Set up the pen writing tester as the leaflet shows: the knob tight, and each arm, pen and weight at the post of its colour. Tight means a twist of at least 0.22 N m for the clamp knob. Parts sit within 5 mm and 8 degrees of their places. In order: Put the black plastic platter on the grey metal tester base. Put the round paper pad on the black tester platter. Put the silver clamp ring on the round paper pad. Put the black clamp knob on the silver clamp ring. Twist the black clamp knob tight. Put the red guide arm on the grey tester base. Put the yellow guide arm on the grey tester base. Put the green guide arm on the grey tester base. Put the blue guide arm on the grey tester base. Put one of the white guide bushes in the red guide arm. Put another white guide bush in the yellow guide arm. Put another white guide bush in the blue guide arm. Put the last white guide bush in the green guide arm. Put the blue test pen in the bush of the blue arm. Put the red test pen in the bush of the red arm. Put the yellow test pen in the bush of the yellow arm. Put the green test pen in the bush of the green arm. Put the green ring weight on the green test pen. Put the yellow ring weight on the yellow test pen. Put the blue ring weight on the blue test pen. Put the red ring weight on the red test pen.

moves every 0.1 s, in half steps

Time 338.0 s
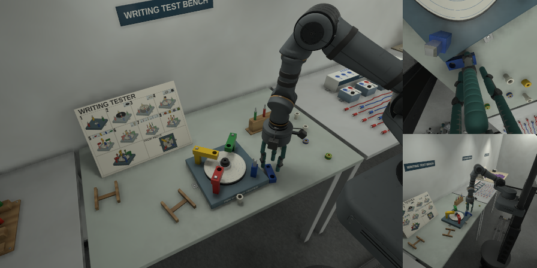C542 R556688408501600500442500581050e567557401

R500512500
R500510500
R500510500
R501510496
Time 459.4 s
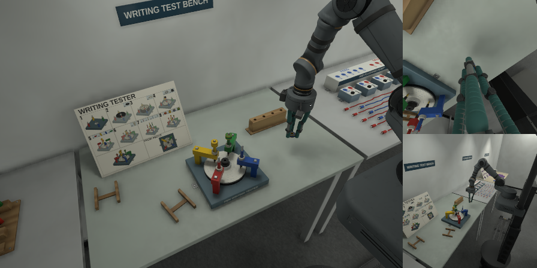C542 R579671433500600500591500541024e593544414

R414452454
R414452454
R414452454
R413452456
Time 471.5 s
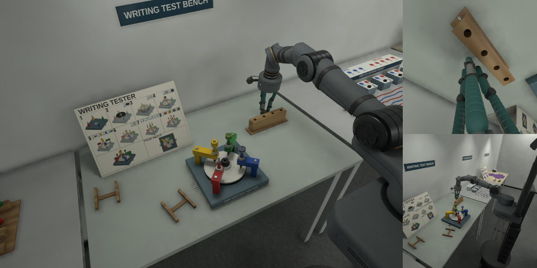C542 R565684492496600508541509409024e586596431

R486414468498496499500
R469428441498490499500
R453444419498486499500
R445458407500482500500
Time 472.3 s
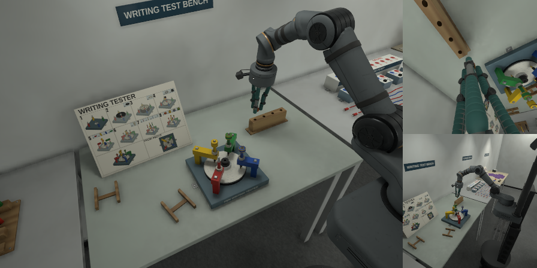C542 R547658461495600508559509420024e579560409

R445468407498480499500
R443468407498480499500
R443470407498480499500
R445470407498480499500
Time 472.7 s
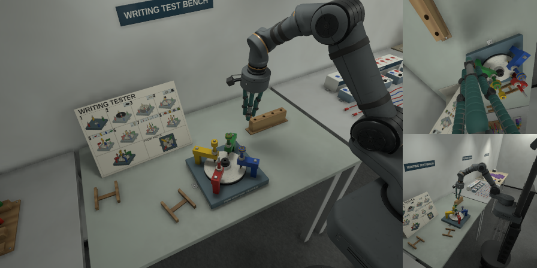C542 R535651441494600507571509430024e576551396

R445470407499480497500
R445472407499480497500
R443478407498480499500
R443482407498480499500
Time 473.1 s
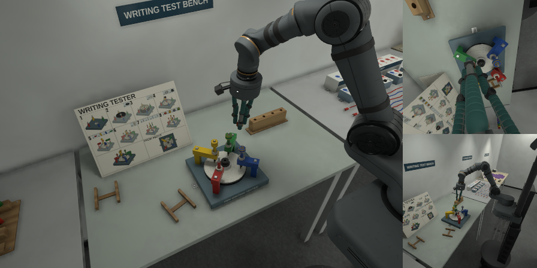C542 R525646423494600506579509440024e571546384

R443486405498480499500
R441490404498480499500
R443496407498482499500
R451508420500486500500
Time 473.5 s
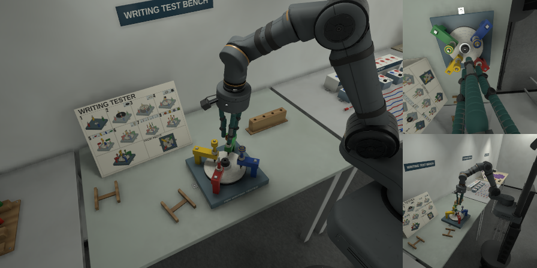C542 R512643400494600505588508453024e565545373

R460520436500492500500
R477524461
R489524482
R497516497
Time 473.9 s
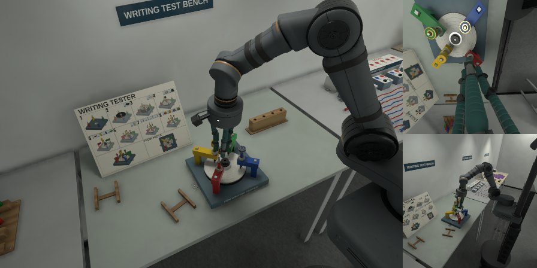C542 R506647390494600505590507456024e560546369

R499508502
hold
hold
hold
R499502497
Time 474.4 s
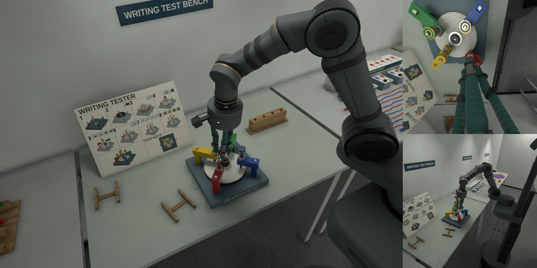C542 R506649390494600505590508456024e560546370

R495504496
R491504495
R491504495
R491504495
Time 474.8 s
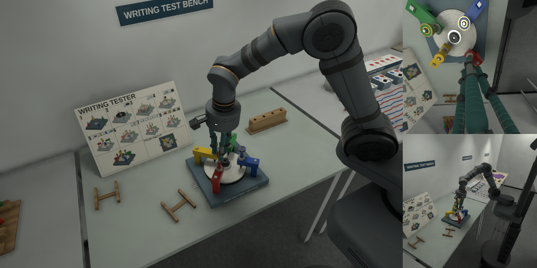C542 R505650389494600505590508456024e558547369

R491504495
R494508498
R498510499
R500512500
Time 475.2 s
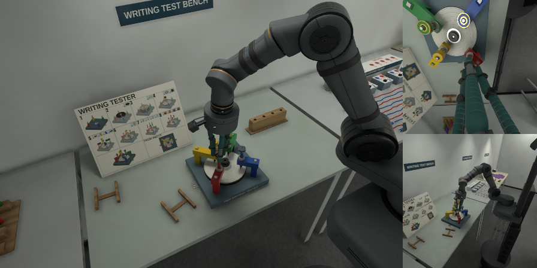C542 R504651389494600505590508456024e557548369

R500512500
R500512500
R500510500
R502510501
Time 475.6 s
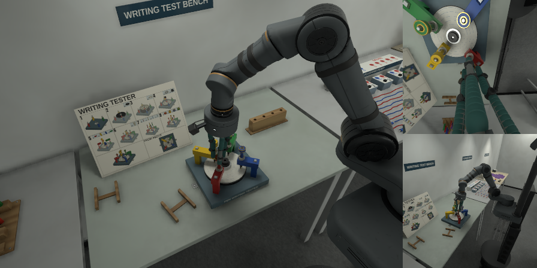C542 R503654389494600505590508456024e556548370

R502510501
R500512500
R499512502
R499512502
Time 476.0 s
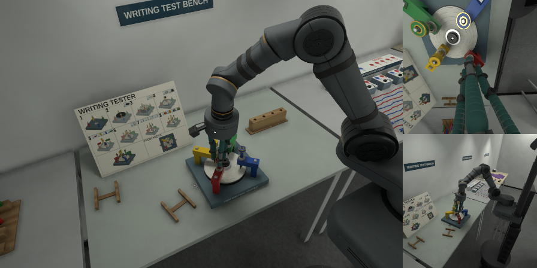C542 R504657389494600505590508456024e555549370

R500508500
R500504500
R500500500
hold
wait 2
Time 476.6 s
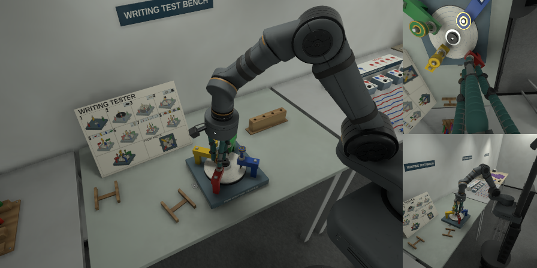C542 R504657389494600505590508456024e554549370

hold
hold
R500500500500500500510
hold
hold
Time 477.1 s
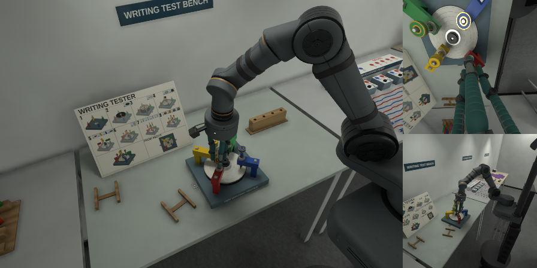C542 R504657389494600505590508456033e554549370

hold
R500496500
R500480500
R502460501498500499540
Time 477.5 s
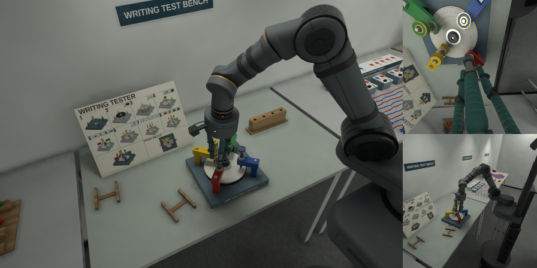C542 R503654389494600504590508456035e555549370

R503432503498500499540
R506414513497500497540
R520418534496500494540
R531436557494500492540
